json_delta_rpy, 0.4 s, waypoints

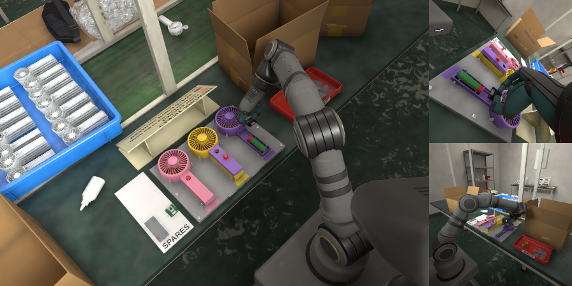R 468 -92 72, 1 7 -100, 9 99 7, 3, tips 15 26 91, 16 46 92, 6 37 54. Base. Camera -3 350 922, 47 -31 -83, -66 -74 -10

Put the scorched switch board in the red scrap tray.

{"arm": {"position": {"x": -7.5, "y": -113.8, "z": 0.0}, "rotation": {"roll": 0.1, "pitch": 0.0, "yaw": -7.4}, "grip": 0.00, "thumb": {"thumb_x": 0.5, "thumb_y": 7.4, "thumb_z": -4.3}, "index": {"index_x": 2.0, "index_y": -9.7, "index_z": -5.7}, "middle": {"middle_x": 0.0, "middle_y": 0.8, "middle_z": -1.5}}, "base": {"forward": -0.1, "left": 0.0, "turn_left": 0.0}}
